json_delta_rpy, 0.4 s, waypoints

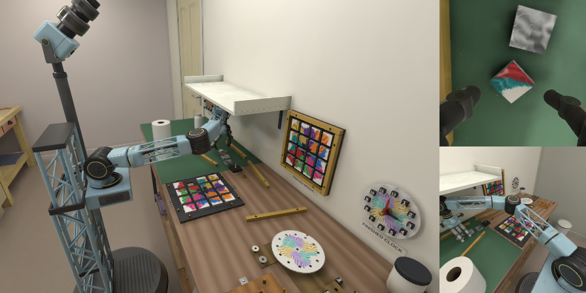R 834 244 1029, 0 1 -100, -99 -13 0, 84, tips 0 -55 176, 30 125 157, 0 53 178, -30 124 157. Base. Camera 213 -1168 1734, 36 84 -42, 92 -39 1

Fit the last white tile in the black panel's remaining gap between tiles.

{"arm": {"position": {"x": 1.1, "y": -1.0, "z": -34.1}, "grip": 0.56, "thumb": {"thumb_x": 0.0, "thumb_y": -0.4, "thumb_z": 0.0}, "index": {"index_x": 0.0, "index_y": -0.2, "index_z": 0.2}, "middle": {"middle_x": 0.0, "middle_y": 0.9, "middle_z": -0.1}, "ring": {"ring_x": 0.0, "ring_y": -0.3, "ring_z": 0.6}}}
